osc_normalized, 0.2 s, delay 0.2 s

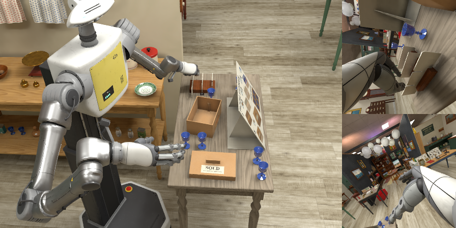R 530 -292 1410, 22 88 -43, 98 -17 14, 104, tips 9 -10 133, 25 112 135, 7 113 135, -11 113 131. L 162 707 902, -15 65 -74, -95 -30 -6, 10, tips 15 -32 134, 17 -69 135, 6 -47 80, -11 -43 72. Base. Camera 948 -977 2238, -37 65 -66, 89 45 -6

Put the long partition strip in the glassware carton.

[0.000, 0.000, 0.000, 0.000, 0.000, 0.000, -1.00, 0.000, 0.000, 0.000, 0.000, 0.000, 0.000, 0.000, 0.000, 0.000, 0.000, 0.000, 0.000, -0.007, -0.008, -0.094, 0.000, 0.001, 0.007, 0.94, 0.006, -0.027, 0.001, 0.002, 0.030, -0.001, 0.000, 0.000, 0.000, 0.000, 0.000, 0.000, 0.000, 0.000, 0.000]
